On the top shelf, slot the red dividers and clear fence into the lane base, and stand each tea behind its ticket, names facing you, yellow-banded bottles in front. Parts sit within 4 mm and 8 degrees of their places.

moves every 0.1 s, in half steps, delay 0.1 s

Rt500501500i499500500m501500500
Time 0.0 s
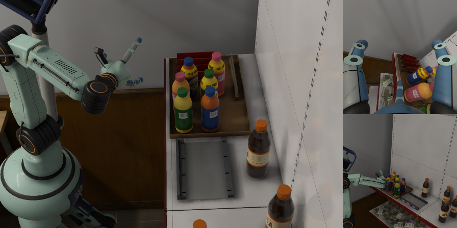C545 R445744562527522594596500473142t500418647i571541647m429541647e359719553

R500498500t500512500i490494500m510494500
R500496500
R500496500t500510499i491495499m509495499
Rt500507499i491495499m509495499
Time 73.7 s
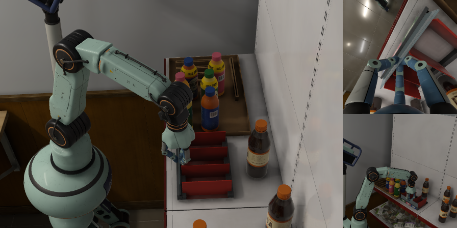C545 R486783488501600501600499502000t500490645i504503646m494503645e414714535

hold
hold
R500502502
R501508504
R501510504
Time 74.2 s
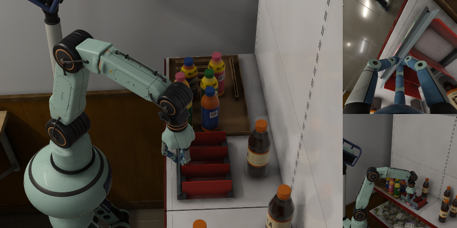C545 R486784488501600501600499502000t500490645i504503646m494503645e414713535

hold
R501502504
hold
hold
R500500502
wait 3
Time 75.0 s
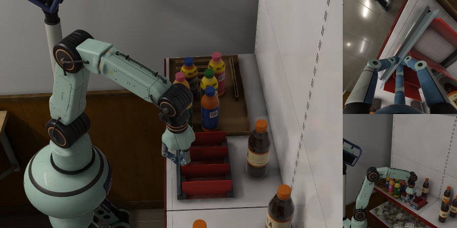C545 R486784488501600501600499502000t500490646i504503646m494503646e414714535

Rt500515492i481489486m519489487
Rt500503499i496498498m504498498
Rt500498500i502501500m498501500
R500500502
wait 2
Rt500501499
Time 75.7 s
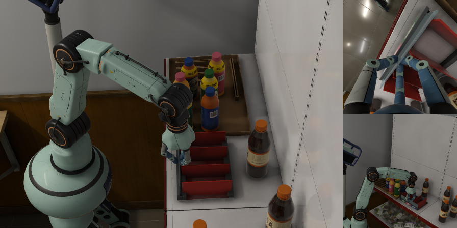C545 R486784488501600501600499502004t500487646i506505646m492505646e414714535

R500494500t500490500i512506500m491505500
R500478500t500479500i524513500m482510501
R500462502500502500500t500480501i523512500m483510501
R499452506500504502500t500491500i522511500m484509501
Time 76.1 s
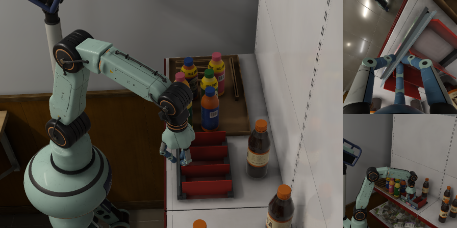C545 R486781488501600501600499502029t500473646i518512646m483510646e413713535

R501446516499510504500t500499500i510505500m493504500
R505442534497524507500t500502500i501500500m498501500
R506438552494540509500i496498501
R507426568490554510500i495497501
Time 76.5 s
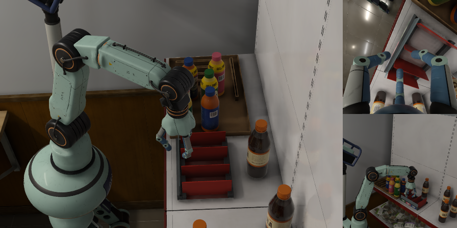C545 R487769493498600499599502489050t500469646i531518646m473516646e413713537

R509422578486562511500
R511426584484566509500
R510438582483564507500
R508456570485556505500
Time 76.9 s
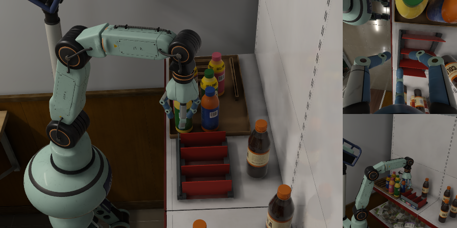C545 R488753510489599491584504445046t500469646i527516647m473515646e416714540

R505474556486544503500
R505486544488534500500
R504492542490532500500
R505498554485542499500
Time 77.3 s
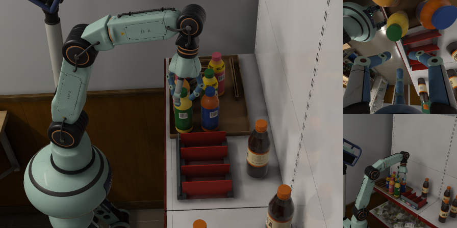C545 R489747521484598485562498422046t500469646i527515647m473515646e418714543

R506502560481546498500
R505504554483540497500
R503506536489530496500
R501504516
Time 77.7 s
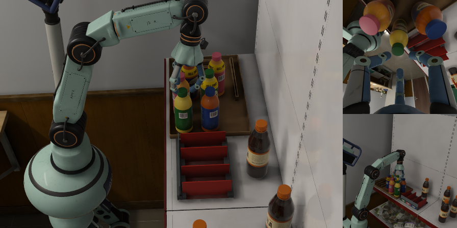C545 R490748533481596478536486408046t500469646i527515647m473515646e420715546

hold
R500500500500500500500
hold
hold
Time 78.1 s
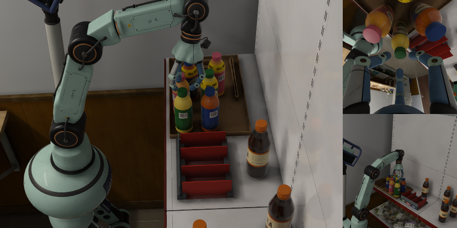C545 R490748534481596478532485406046t500469646i527515647m473515646e420715546

R500510498
R499520496
R500524498
R500524500
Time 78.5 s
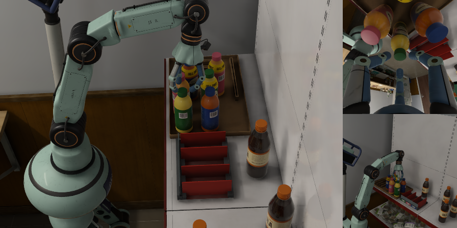C545 R490751533480596478532485406046t500469646i527515647m473515646e419714546

R500522500
R500520500
R500512500
hold
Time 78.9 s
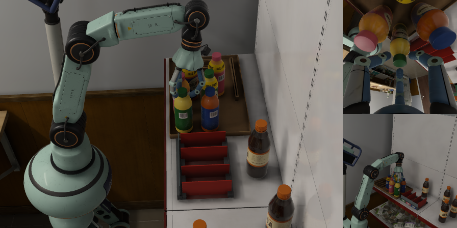C545 R490755533480596478532485406046t500469646i527515647m473515646e418714546

hold
Rt500504500i496497500m504498500
hold
Rt500504500i495498500m504498500
Rt500504500i495498500m504498500
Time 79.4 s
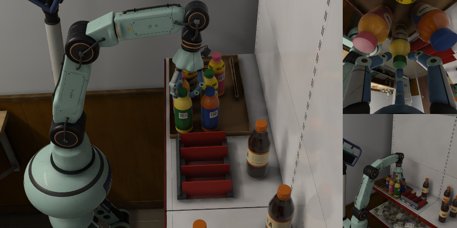C545 R490755534481596478532485407039t500473646i524513647m476514646e418714546

Rt500504500i495498500m504498500
Rt500504500i496497500m504498500
Rt500504500i496497500m504498500
Rt500499500i499499499m500499500
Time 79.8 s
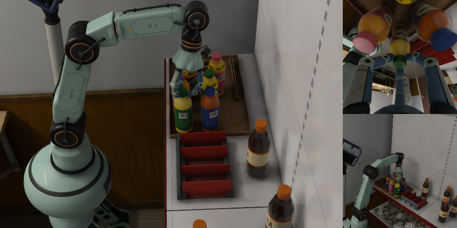C545 R490755534481596478532485407030t500477647i519511647m480511647e418714546

Rt500509496i487492493m512493494
Rt500519491i475486485m524486486
R500498500502500500500t500526486i468482477m531483478
R500486500504500499500t500523488i472484481m528485482
R500474498504498497500t500518491i476486485m523488486
R502464491505482495500t500517492i478487487m521489489
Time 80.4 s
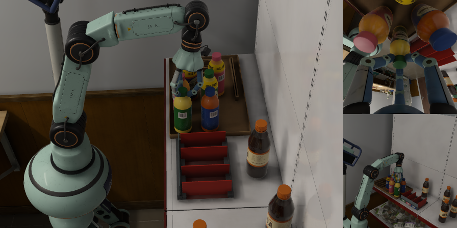C545 R490754534481596480532487406025t500479646i518510646m482510645e418714546

R509458484505462495500t500518491i476486485m522488487
R514460477504442497500t500521489i473485482m525486484
R517468474502430500500t500523487i470483479m528484481
R519470472500426500500t500524487i469482478m529484480
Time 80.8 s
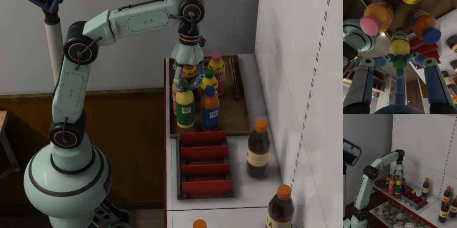C545 R492746530491597478561488421025t500479646i518510646m482510645e417714545

R518468470500426500500
R518470470500426500500
R518472470500426500500
R518476470500426500500
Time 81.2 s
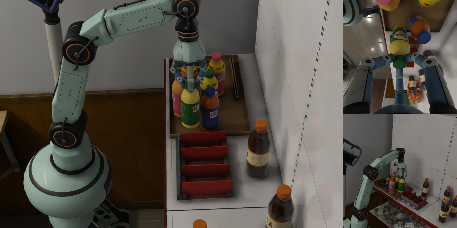C545 R497740523503597477593489466025t500479645i518510646m482510645e416714544

R517482472500430498500
R515488475500438498500
R512492479498448500500
R516496478498448500500
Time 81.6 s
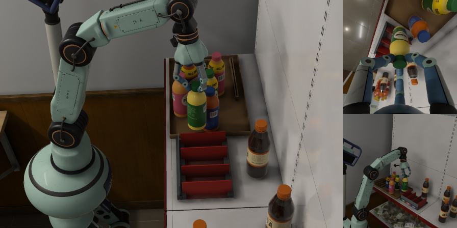C545 R501737517514597481598488514025t500479645i518510646m482510645e415713542

R521500473500440500500
R524502469502432500500
R526502464500426498500
R527500464500424498500
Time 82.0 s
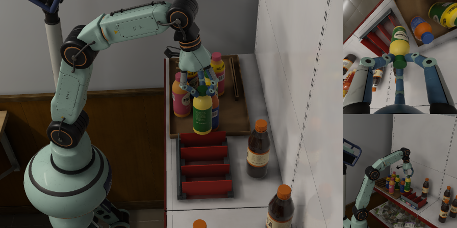C545 R506737512521597490582488557025t500479645i518510646m482510645e419715539

R528500466500426500500
R525502471500440500500
R520502476500454498500
R508500488500474498500
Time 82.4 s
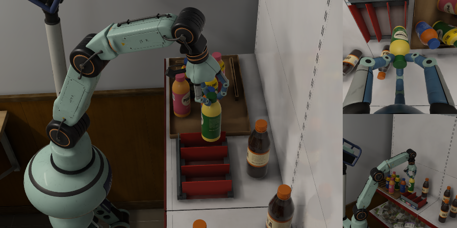C545 R512737505524597501545488589025t500479645i518510646m482510645e427719532

hold
hold
hold
R498502502500490502500
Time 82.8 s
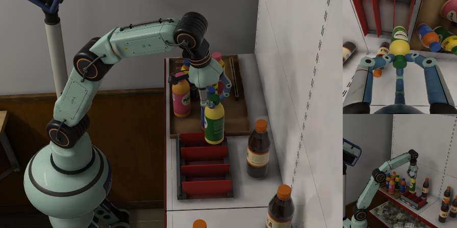C545 R512737504524597503537488592025t500479645i518510646m482510645e428719532

R497506505500480502500
R496512503500484502500
R496516503500492500500
R496522503
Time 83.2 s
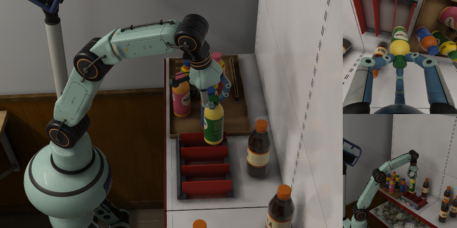C545 R512740505523597505528488595025t500479645i518510646m482510645e427719532

R498528500
R498534498
R498536498
R498530500
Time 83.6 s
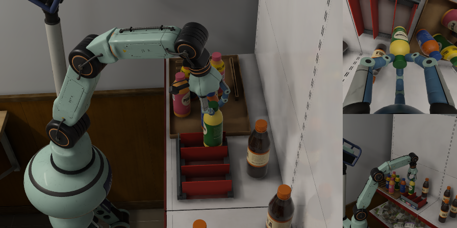C545 R512747505523597506527488595025t500479645i518510646m482510645e423717534

R498524500
R500520500
R500516500
R500514502
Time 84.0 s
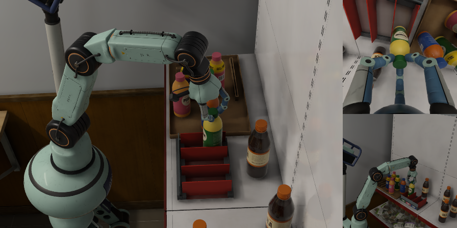C545 R512753505523597506527488595025t500479645i518510646m482510645e421716534

R500512500
hold
Ri470481478m529485481
hold
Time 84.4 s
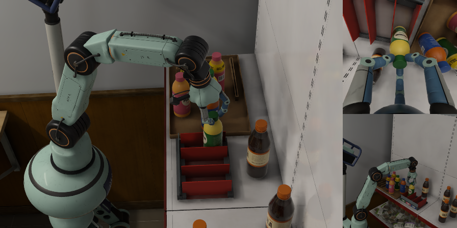C545 R512755505523597505527488595025t500479645i518510646m482510645e421716535

hold
R500500502t500513494i483490491m516492492
Rt500501500i499500500m500499500
R498500500t500498500i502501500m498501500
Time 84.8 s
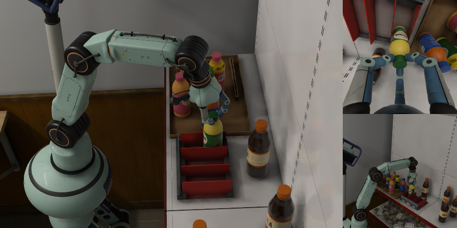C545 R512755505523597505527488595026t500479646i518510646m482511645e421716535

Rt500496500i503502500m497502500
Ri503502500m497502500
Rt500498500
Rt500499500i501501500
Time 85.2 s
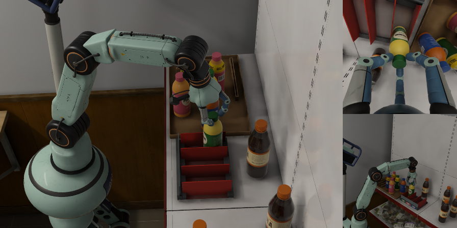C545 R512755505523597505527488595034t500474646i522512647m479512646e421716535

hold
Ri501501500
Rt500499500i502501500m499501500
Rm498501500
Rt500498501
hold
R500490500t500496501i503502500m497502501
R500474500t500497500
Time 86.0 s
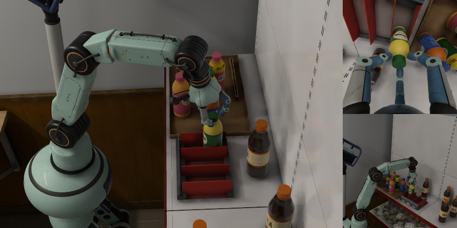C545 R512755505523597505527488595040t500472647i524514647m476514646e421716535

R498464502502496500500
R498462509502492500500
R490470522500484500500
R480482541500472500500
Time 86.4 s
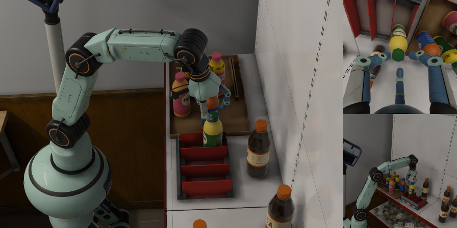C545 R511747506523597507523487596046t500469647i527516647m474516647e422716534

R471490557502460498500
R468494564504454497500
R471498557504458499500
R478500543502468500500
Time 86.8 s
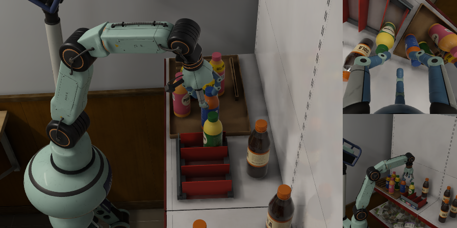C545 R505745519521597514494487599046t500469647i527516647m474516647e415713539

R482500540502468500500
R475498550502462500500
R471500557502460500500
R471500557502462498500
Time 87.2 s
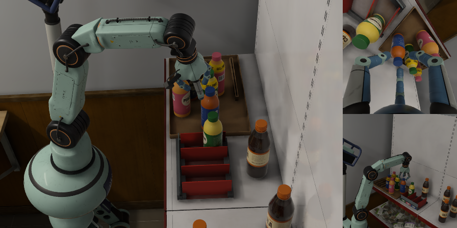C545 R500745529517596520468486594046t500469647i527516647m474516647e410712541

R475500550502466498500
R480498543502472500500
R480502543502470500500
R472506556502462500500
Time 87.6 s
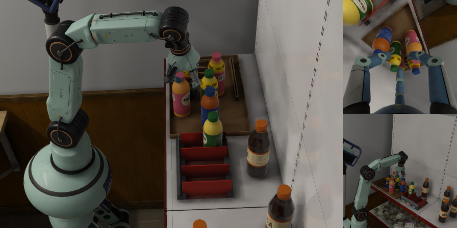C545 R494745540513596525446486583046t500469647i527516647m474516647e405711543

R471510559502462500500
R475510548502468500500
R485506529502478500500
R494504511
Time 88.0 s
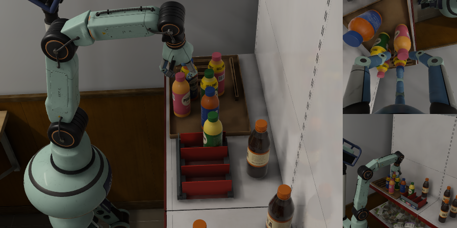C545 R488747551507596528427486566046t500469647i527516647m474516647e402710545

hold
R500500500
hold
R500506502
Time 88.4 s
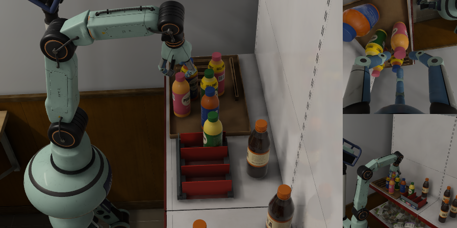C545 R488748551506596528425485565046t500469647i527516647m474516647e402710545

R500514502
R500522502
R500524500
R498524500
